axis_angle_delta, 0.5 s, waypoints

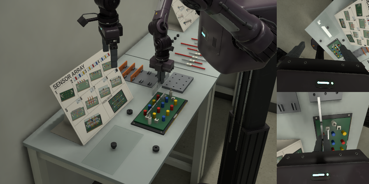R 183 -347 968, 0 0 -100, -71 70 0, 4. L 512 -12 1336, 0 0 -100, 0 -100 0, 110. Base. Camera 764 1112 1967, -25 -79 -56, -95 30 0

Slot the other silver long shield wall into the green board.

right position: 1.8 10.7 -1.6; rotation: -0.46 0.89 0.03 0.3; gripper: 0.0
left position: 0.0 0.0 0.0
base: 0.0 0.0 0.0
